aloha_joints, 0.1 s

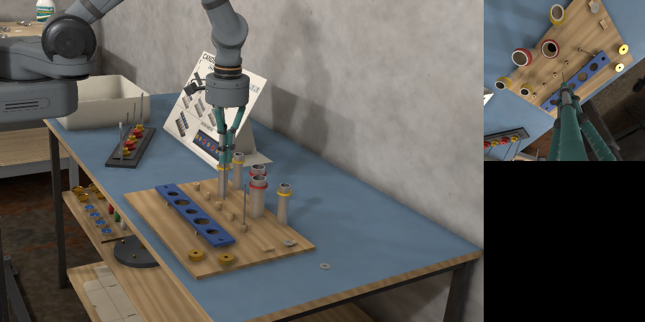R joints 67 -53 38 115 -8 31 -20, 452 -232 163, 1 0 -100, -4 -100 0, 2. Torso joints 867. Base. Camera -215 -1425 693, 48 80 -37, 87 -50 5
[1.175, -0.919, 0.659, 2.012, -0.134, 0.535, -0.355, 0.02, 0.867, 0.000, 0.000, 0.000]

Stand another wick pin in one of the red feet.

[1.150, -1.037, 0.603, 2.098, -0.125, 0.506, -0.205, 0.00, 0.868, 0.000, 0.000, 0.000]
